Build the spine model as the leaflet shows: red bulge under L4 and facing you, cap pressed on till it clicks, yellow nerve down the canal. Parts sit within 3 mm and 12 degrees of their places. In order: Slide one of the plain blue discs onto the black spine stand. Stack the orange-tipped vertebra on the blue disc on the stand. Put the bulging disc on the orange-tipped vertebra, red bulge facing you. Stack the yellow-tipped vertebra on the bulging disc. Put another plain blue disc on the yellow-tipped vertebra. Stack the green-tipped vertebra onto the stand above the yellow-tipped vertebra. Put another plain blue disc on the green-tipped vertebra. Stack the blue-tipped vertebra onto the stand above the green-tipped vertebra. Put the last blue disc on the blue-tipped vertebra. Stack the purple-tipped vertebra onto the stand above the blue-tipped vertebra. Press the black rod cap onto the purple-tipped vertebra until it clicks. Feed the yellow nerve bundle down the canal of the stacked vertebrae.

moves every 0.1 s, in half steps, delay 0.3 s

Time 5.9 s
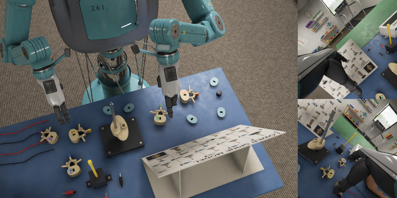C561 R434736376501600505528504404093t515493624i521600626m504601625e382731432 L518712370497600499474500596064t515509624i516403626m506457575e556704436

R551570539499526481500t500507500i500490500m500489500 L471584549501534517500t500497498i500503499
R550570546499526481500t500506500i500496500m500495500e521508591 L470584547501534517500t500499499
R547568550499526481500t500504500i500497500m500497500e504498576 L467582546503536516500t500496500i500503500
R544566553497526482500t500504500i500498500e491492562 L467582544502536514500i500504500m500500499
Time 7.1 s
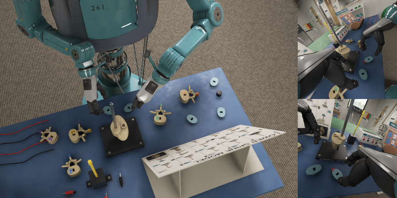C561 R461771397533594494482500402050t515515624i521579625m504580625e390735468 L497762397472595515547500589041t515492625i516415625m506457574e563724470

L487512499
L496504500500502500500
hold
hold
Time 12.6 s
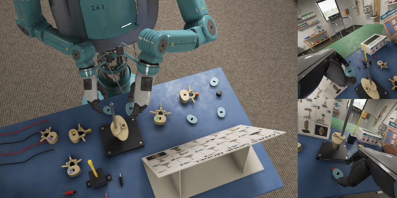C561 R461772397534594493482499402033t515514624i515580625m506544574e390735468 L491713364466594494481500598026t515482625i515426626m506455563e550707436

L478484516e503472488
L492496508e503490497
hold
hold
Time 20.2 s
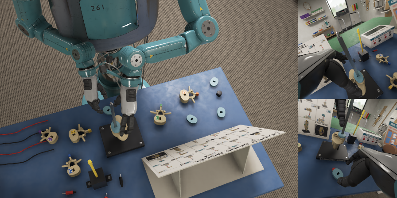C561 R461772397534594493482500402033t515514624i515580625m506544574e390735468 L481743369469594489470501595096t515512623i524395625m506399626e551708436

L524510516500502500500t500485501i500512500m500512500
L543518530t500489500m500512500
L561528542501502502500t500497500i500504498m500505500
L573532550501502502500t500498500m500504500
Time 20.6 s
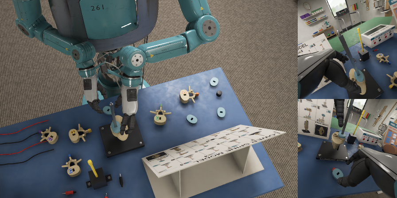C561 R461772397534594493482500402033t515514624i515580625m506544574e390735468 L482743370468594489470502595086t515503625i524402627m506402625e552707436

L577534554500504500500t500498500i500501500m500501500e574496567
L580534555502504499500t500493500i500503500m500503500
L580534555t499500500i500501500m500501500
L580534555501502502500t500496500i500503500m500504500
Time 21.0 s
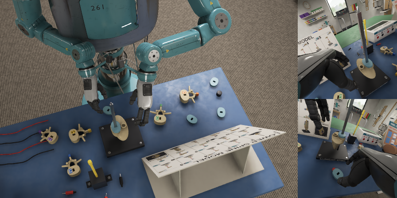C561 R461772397534594493482500402033t515514624i515580625m506544574e390734468 L496749379468594489472501596071t515496625i524409625m506410625e564709447

L580534555500504500500t500503500i500501500m500501500
L582536555500504500500m500499500e552468578
L582536555
L580534555503502501500m500499500
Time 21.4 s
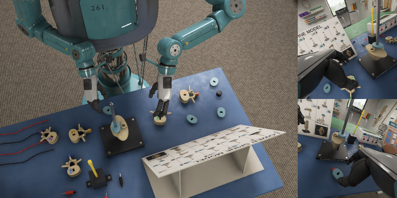C561 R461772397534594493482500402033t515514624i515580625m506544574e390735468 L513757391467594490474501597065t515492625i524411625m506413625e578707463

L579534554502504499500
L576534551500504500500
L570530548
L555522538
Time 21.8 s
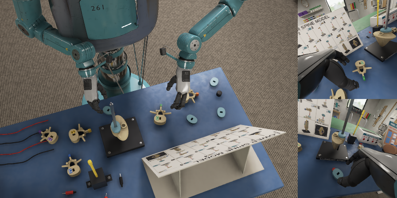C561 R461772398534594493482500402033t515514624i515580625m506544574e390735468 L531764403467594492476500597068t515495625i524412625m506412625e588700480

L536516524502502499500
L517508510
L506502504500500500500
hold
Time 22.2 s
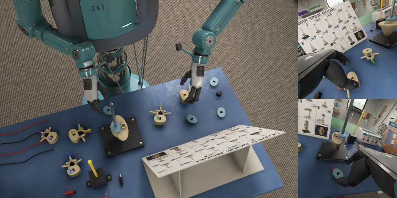C561 R461771398534594493482500402033t515514624i515580625m506544574e390735468 L544770412467594492478501598068t515495625i524412625m506412625e592693492

hold
hold
L497512499t500497500i500503500m500503500
L497524499t500496500
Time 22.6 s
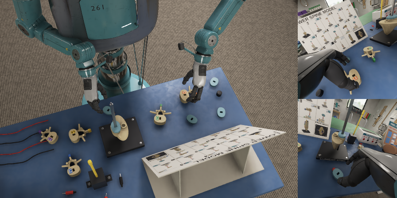C561 R461772397534594493482500402033t515514624i515580625m506544574e390735468 L545770413467594492478500598068t515495625i524412625m506412625e593691494

L496532502t500499500m500502500
L498536501t500498500i500502500m500502500
L498532501t500490499i500506500m500506499
L500524500t500499500i500501500m500501500
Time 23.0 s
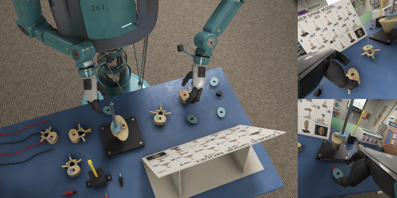C561 R461772397534594493482500402033t515514624i515580625m506544574e390735468 L545774413467594492478500598063t515492625i524414625m506414625e592693493

L498514501t500502500i500498500m500498500e499502492
L500504500i500497500e501496493
Le501498497
Lt500498500i500503500m500503500
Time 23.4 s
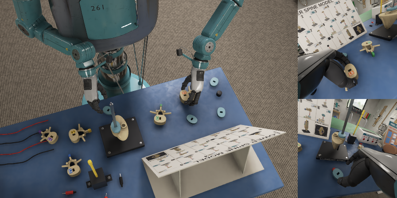C561 R461772397534594493482500402033t515514624i515580625m506544574e390735468 L544780413467594492478500598056t515488624i524417625m506417625e590697492

Lt500492500i500509500m500509500
Lt500488500i500512500m500512500
L500500500t500498500i500501500m500501500
Lt501492499i499503500m500501500
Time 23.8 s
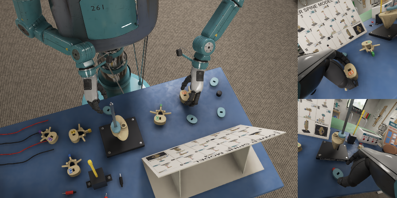C561 R461772397534594493482500402033t515514624i515580625m506544574e390735468 L545780413467594492478500598058t515490625i524417625m506416625e591697492

Lt501483497i499507499m500505498
Lt501480496i499510498m500509497
Lm500508498
Lt502479496i499513498m500510498
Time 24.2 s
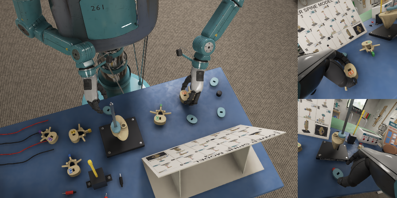C561 R461772397534594493482500402033t515514624i515580625m506544574e390735468 L545780413467594492478500598048t515484625i524421626m506422625e591697492

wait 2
L500484500
L497464497
L486442487
L469426474
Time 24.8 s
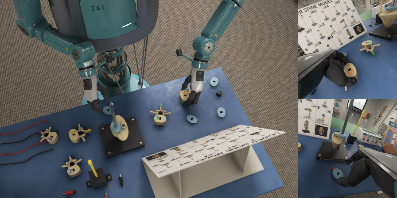C561 R461772397534594493482500402033t515514624i515580625m506544574e390735468 L545780413467594492478500598045t515483624i524422625m506423625e591697492

L458420461
L448420455500498500500
L441422449
L441424447500498500500
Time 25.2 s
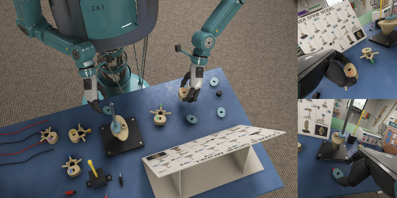C561 R461772398534594493482500402033t515514624i515580625m506544574e390735468 L541769410467594492478500598045t515483624i524422625m506424625e592693490

L441424447e483506425
L439426448501498502500e478502418
L438426446e472500414
L438426446500498500500e465498411
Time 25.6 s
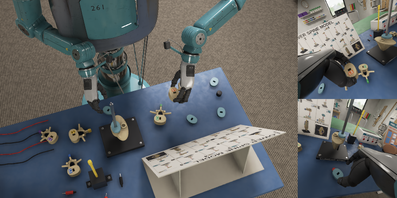C561 R461772398534594493482500402033t515514624i515580625m506544574e390735468 L530752400467594492477500597045t515483624i524422625m506424625e591694479

L440426445e460492410
L438428446500496500500e454486411
L438428446e448480413
L436428447498498501500e445474417
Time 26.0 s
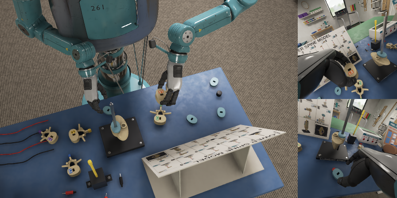C561 R461772397534594493482499402033t515514624i515580625m506544574e390735468 L516736388467594492475500597045t515483624i524422625m506424625e585694461

L436428447498496501500
L435430449499496498500
L436434451499496498500
L440442456500496500500
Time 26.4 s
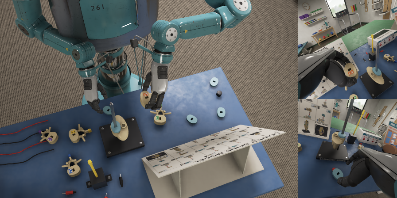C561 R461772397534594493482499402033t515514624i515580625m506544574e390735468 L505722378467594491473500596045t515483624i524422625m506424625e574690442

L453458466498496501500
L469472478
L485486489
hold
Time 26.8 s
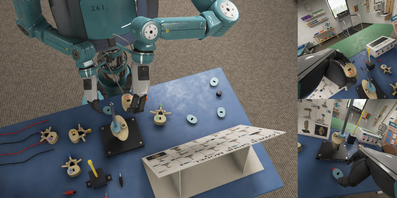C561 R461772397534594493482499402033t515514624i515580625m506544574e390735468 L489706366468594490470500595045t515483624i524422625m506424625e560683427

hold
hold
hold
hold
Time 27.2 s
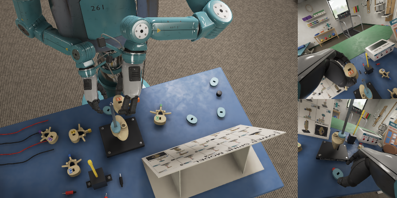C561 R461772397534594493482500402033t515514624i515580625m506544574e390735468 L485703363468594489469501595045t515483624i524422625m506424625e555681424

hold
L488500507501500497500
L476502515502502495500
L467504520501502493500e480490489
L465508521501502493500
L476512515500502496500
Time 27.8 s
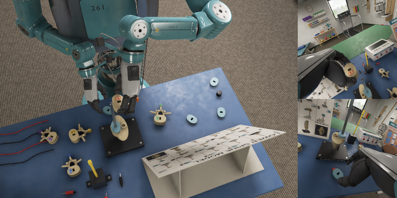C561 R461772397534594493482500402033t515514624i515580625m506544574e390735468 L483703364468594489469500595045t515483624i524422625m506424625e554681424

L486516508
L495518504
L498518501
L500518500
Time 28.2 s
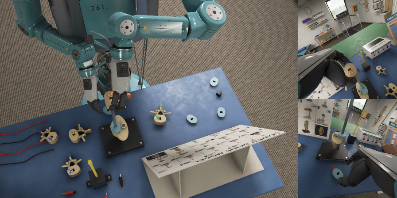C561 R461772397534594493482500402033t515514624i515580625m506544574e390735468 L478705367472596490471501596045t515483624i524422625m506424625e550680422

L500516500
L500510500
L502504499
hold
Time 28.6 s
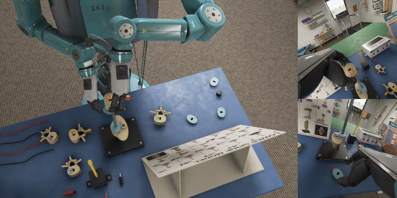C561 R461772397534594493482500402033t515514624i515580625m506544574e390735468 L477709368472596490471501596045t515483624i524422625m506424625e550682422

hold
hold
L500514500
L500530500
L500548500
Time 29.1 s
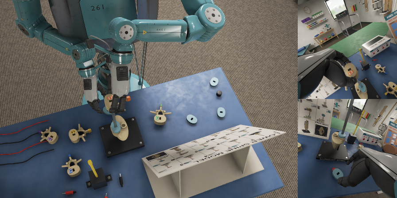C561 R461772397534594493482500402033t515514624i515580625m506544574e390735468 L477710368472596490471501596045t515483624i524422625m506424625e550683423

L500562500
L500570500e503530512
L500570500500502500500t503479496i497513498
L500570500
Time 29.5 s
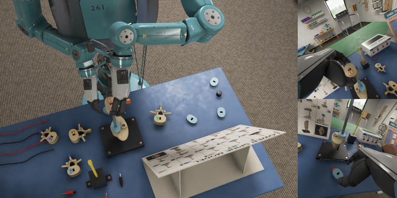C561 R461772397534594493482500402033t515514624i515580625m506544574e390735468 L477714367472596490471501596045t515483624i524422625m506424625e550686424

L500570500
L500570500
L501568502e497526512
L501562502
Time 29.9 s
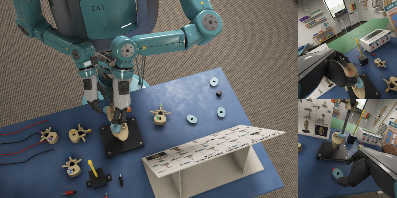C561 R461772397534594493482500402033t515514624i515580625m506544574e390735468 L477729367472596491472501596045t516483624i524422625m506424625e550693427

L500552500
L500538500
L500522500
L500510500
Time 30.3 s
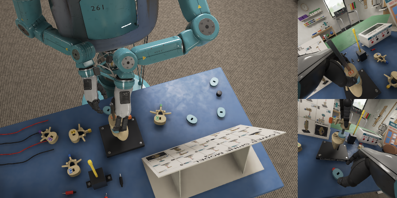C561 R461772397534594493482500402033t515514624i515580625m506544574e390735468 L477745368472596491472501596045t516483624i523422625m506424625e549700430

hold
L500500500t500478495i499513498m500507498
hold
R500502500t500503500i500497500 Lt500484497i499510499m500506499
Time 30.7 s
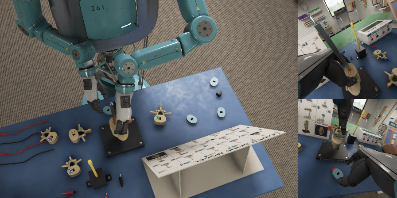C561 R461772397534594493482500402033t515514624i515580625m506544574e390735468 L477751368472596491472501596045t516483624i523422625m506424625e549702431

R504514498t500504500 Lt501495500i499503500m500502500
R509528496t500508499i500493499m500500498 Lt501501500i499500500m501500500
R513536495502500499500t500502500i500498500m499500500e503504481 Lt501502500i499499500m500499500
R514538496t500499500i500501500e496504469 Lt501501500i500498500m500498500
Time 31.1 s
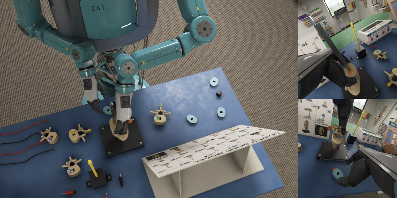C561 R461772397534594493482500402032t515514624i515579625m506544574e390735468 L477751368472596491472501596045t515483624i524422625m506424625e549703431

R511534495m500500501e499502477 Lt500502500i500498500m500497500
R508526499e504502490 Lt500505500i500495500m500494500
R504514500
Lt499503500i500498500
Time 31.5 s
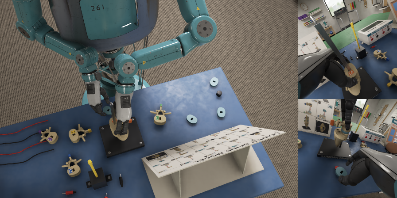C561 R464779397534594494482500402026t515518624i515575625m506543574e390735465 L477751368472596491472501596050t516486624i523420625m506423625e549702431

hold
Rt500503500i500498500
Rt500509500i500493500
Rt500511500i500489500
